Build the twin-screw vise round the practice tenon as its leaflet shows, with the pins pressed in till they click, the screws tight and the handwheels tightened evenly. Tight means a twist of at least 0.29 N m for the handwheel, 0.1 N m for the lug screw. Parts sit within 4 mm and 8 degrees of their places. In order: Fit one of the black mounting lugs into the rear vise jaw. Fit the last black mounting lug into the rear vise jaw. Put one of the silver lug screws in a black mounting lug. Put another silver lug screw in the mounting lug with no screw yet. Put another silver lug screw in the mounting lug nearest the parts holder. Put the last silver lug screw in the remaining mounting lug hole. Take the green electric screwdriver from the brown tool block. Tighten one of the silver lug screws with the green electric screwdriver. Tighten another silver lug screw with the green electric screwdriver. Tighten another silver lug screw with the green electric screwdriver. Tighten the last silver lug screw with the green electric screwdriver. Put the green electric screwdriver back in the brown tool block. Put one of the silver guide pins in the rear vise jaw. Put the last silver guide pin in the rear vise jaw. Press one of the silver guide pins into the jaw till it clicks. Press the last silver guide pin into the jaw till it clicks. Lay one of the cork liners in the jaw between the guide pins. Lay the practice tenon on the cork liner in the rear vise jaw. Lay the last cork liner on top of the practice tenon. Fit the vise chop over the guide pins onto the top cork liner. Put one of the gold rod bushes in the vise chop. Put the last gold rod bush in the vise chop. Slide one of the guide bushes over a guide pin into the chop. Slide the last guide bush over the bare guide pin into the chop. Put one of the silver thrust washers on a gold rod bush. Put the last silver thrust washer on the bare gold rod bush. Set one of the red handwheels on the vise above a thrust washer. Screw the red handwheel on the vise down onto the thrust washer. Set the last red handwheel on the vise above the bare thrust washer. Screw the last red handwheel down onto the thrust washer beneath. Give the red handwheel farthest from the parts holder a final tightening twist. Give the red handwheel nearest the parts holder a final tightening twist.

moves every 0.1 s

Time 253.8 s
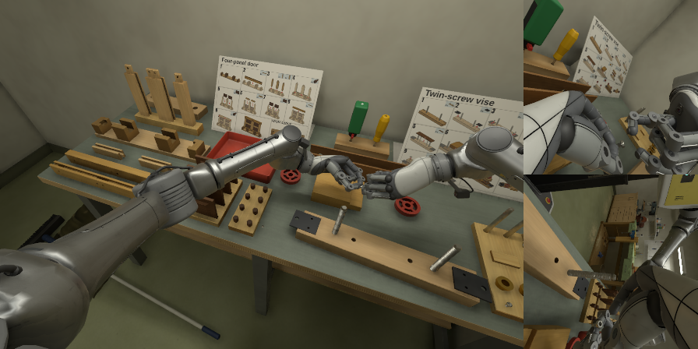C546 R565626363449561560422497437009t517533622i518569624m506547580r489543571e636585269 L562632367561523424424489435000t519456623i519442624m507453573r489455565e446602332 E511546

Lt499497498
Lt499497498
R498499499 Lt499497499
R497499499 Lt499496499
Lt499496499
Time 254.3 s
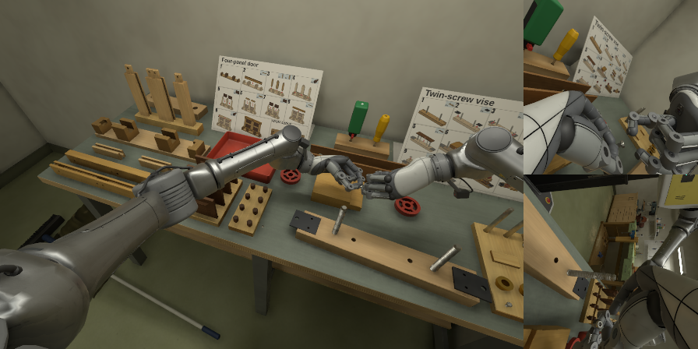C546 R565626363449561560422497437009t517533622i518569624m506547580r489543571e636585269 L562632367561523424424489435000t519456623i519442624m507453573r489455565e446602332 E511546

Lt499497499
Lt499497498
R499499499t500501500i500499500 Lt499497498
R499502500499499501500t500503499i500497499m500500499r500500499 Lt499497499
R499504502499499502500t500501500i500499500m500499500r499500500 Lt499496499
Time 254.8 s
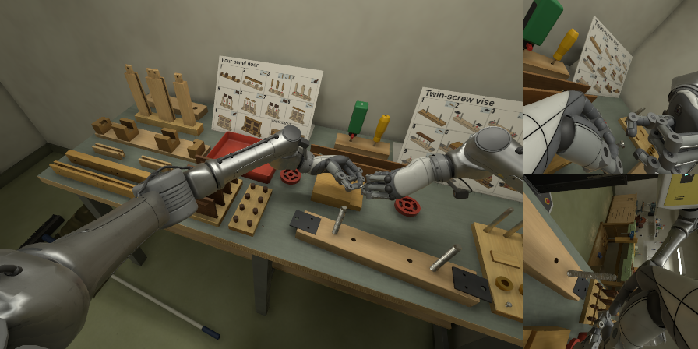C546 R565627364448561559423495437007t517534622i518568623m506547580r489543571e635586270 L562632367561523424424489435000t519456623i519442624m507453573r489455565e446602332 E511546

R498505503499499502500m500500501r499500500 Lt499496499
R498505503499499501500m500500501r500500501 Lt499497499
R498504502r501500500 Lt499497499
R497503502 Lt499497498
R497503502500500500500 Lt499497498
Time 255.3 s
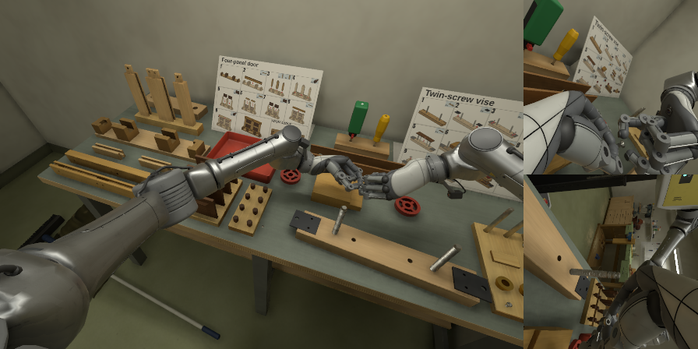C546 R564629365446561558424493436007t517534622i518568624m507547580r490543571e633588272 L562632367561523424424489435000t519456623i519442624m507453573r489455565e446602332 E511546

R497503502 Lt499497499
Lt499496499
Lt499496499
Lt499497498
Lt499497498
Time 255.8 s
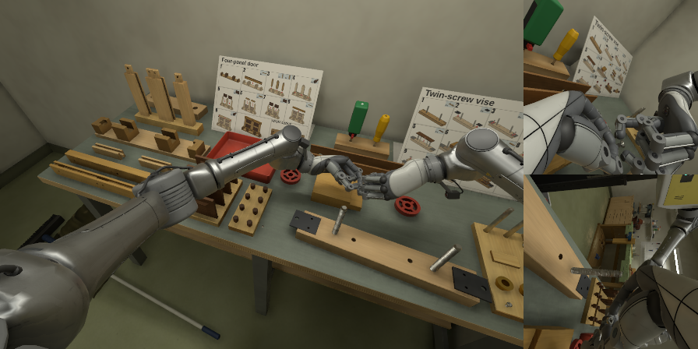C546 R564630366446561558424493436007t517534622i518568624m507547580r490543571e633589272 L562632367561523424424489435000t519456623i519442624m507453573r489455565e446602332 E511546

Lt499497499
R499500499 Lt499496499
Lt499496499
R499500499 Lt499497498
Lt499497498
